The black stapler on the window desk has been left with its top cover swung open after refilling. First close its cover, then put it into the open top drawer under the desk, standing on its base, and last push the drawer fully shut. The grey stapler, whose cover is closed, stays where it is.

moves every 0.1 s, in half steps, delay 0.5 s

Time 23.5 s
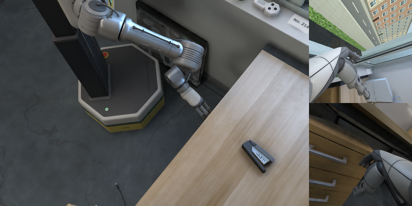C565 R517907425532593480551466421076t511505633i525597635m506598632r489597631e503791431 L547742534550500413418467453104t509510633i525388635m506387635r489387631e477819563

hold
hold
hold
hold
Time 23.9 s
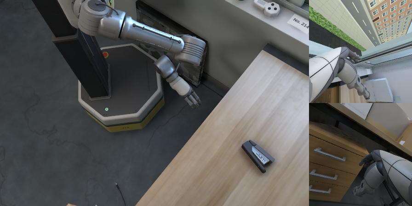C565 R506898434532593480551466421076t511505633i525597635m506598632r489597631e505789435 L546742534550500413418467453104t509510633i525388635m506387635r489387631e477819563

hold
hold
hold
hold
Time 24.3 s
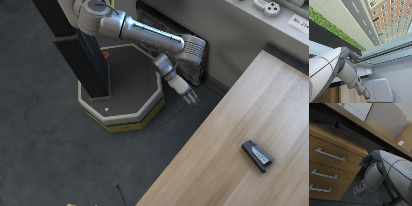C565 R505897435532593480551466421076t511505633i525597635m506598632r489597631e506788436 L547742534550500413418466453104t509510633i525388635m506387635r489387631e477819563

hold
hold
hold
hold
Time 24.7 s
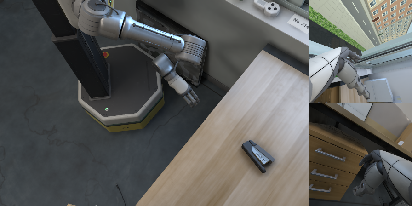C565 R505897435532593480551466421076t511505633i525597635m506598632r489597631e505788436 L547742534550500413418467453104t509510633i525388635m506387635r489387631e477819563

hold
hold
hold
hold
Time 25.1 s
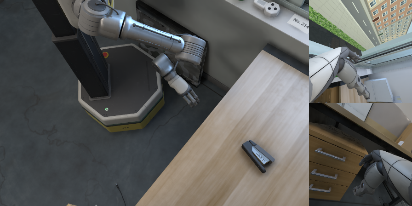C565 R505897435532593480551466421076t511505633i525597635m506598632r489597631e505788436 L547742534550500413418467453104t509510633i525388635m506387635r489387631e477819563

done
